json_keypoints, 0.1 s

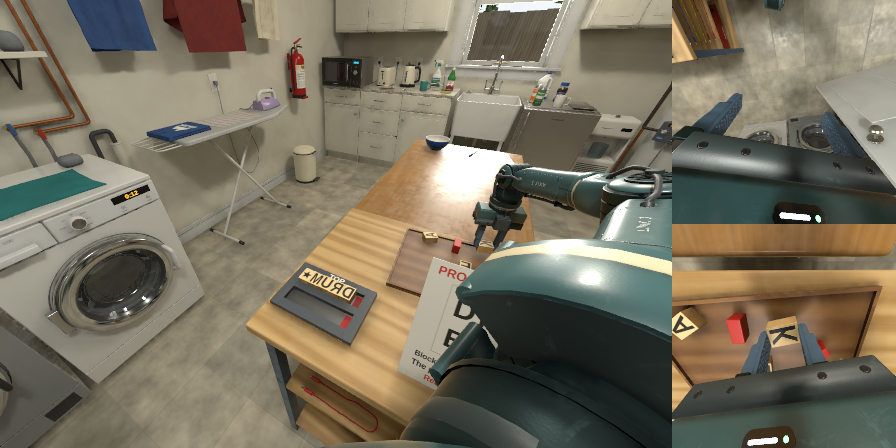R 245 -747 59, -1 -1 -100, -83 -56 1, 39. L 430 263 388, 0 0 -100, 0 100 0, 110. Base. Head -40 36. Camera 96 -56 531, 62 -52 -59, -64 -77 0
{"right": {"points": [245.9, -746.3, 178.7, 269.1, -730.4, 58.4, 220.6, -763.6, 59.0]}, "left": {"points": [429.9, 262.8, 508.0, 429.9, 327.8, 388.0, 429.9, 197.8, 388.1]}, "base": [0.0, 0.0, 0.000], "head": [-0.696, 0.628]}

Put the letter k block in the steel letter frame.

{"right": {"points": [259.0, -715.9, 197.7, 264.9, -708.8, 77.7, 251.9, -724.0, 77.8]}, "left": {"points": [429.8, 262.9, 508.0, 429.9, 327.8, 388.0, 429.9, 197.8, 388.1]}, "base": [0.0, 0.2, 0.000]}
